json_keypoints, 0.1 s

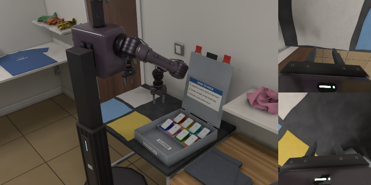R 388 -134 89, 0 0 -100, 72 -69 0, 52. L 480 248 82, 0 0 -100, -99 13 0, 51. Base. Camera -971 -1297 1137, 62 62 -48, 68 -73 -6
{"right": {"points": [387.8, -133.6, 209.3, 362.2, -108.8, 89.2, 414.1, -158.8, 89.5]}, "left": {"points": [480.1, 248.4, 202.0, 445.2, 252.4, 81.9, 515.6, 243.4, 82.1]}, "base": [0.0, 0.0, 0.000]}

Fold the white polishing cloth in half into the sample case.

{"right": {"points": [405.5, -89.6, 202.6, 376.1, -69.1, 82.5, 435.2, -110.4, 82.7]}, "left": {"points": [480.0, 248.5, 202.1, 444.8, 252.6, 82.0, 515.8, 243.5, 82.3]}, "base": [-0.1, -0.1, 0.000]}
